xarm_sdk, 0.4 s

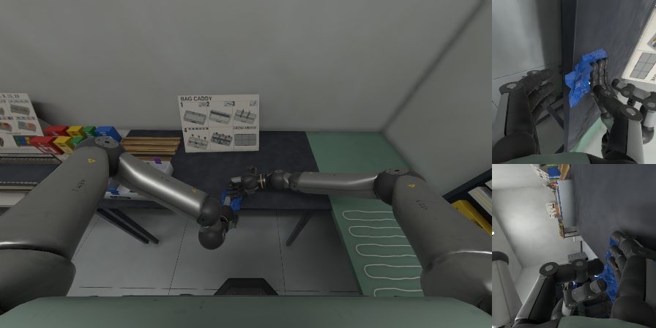R 529 91 834, 1 98 -21, -1 -21 -98, 20, tips 0 27 111, 23 65 147, 0 64 147, -23 64 147. L 449 65 777, 69 -14 -71, 71 -2 70, 61, tips 0 40 145, 23 -39 147, 0 -39 147, -23 -39 147. Base. Head 0 49. Camera 133 0 1431, 66 0 -75, 0 -100 0
right.set_servo_cartesian([529.3, 90.6, 833.5, -102.1, 0.3, -0.7])
right.set_gripper_position(132)
right.move_thumb(0.0, 27.0, 111.0)
right.move_index(23.0, 64.8, 147.0)
right.move_middle(0.0, 64.3, 147.3)
right.move_ring(-23.0, 64.2, 147.0)
left.set_servo_cartesian([449.5, 64.6, 777.5, 135.5, 4.8, 83.7])
left.set_gripper_position(413)
left.move_thumb(0.0, 40.2, 145.3)
left.move_index(23.0, -38.9, 146.7)
left.move_middle(0.0, -38.8, 146.6)
left.move_ring(-23.0, -38.5, 147.0)
base.move(0.0, 0.0, 0.0)
head.move(0.0, 48.8)

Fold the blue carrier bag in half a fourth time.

right.set_servo_cartesian([529.4, 90.3, 832.5, -102.1, 0.2, -0.7])
right.set_gripper_position(138)
right.move_thumb(0.0, 26.7, 111.1)
right.move_index(23.0, 65.2, 147.2)
right.move_middle(0.0, 65.2, 146.7)
right.move_ring(-23.0, 65.6, 146.6)
left.set_servo_cartesian([450.5, 72.7, 784.0, 135.0, 4.8, 83.7])
left.set_gripper_position(419)
left.move_thumb(0.0, 40.6, 145.3)
left.move_index(23.0, -39.4, 146.7)
left.move_middle(0.0, -39.2, 146.7)
left.move_ring(-23.0, -38.9, 147.0)
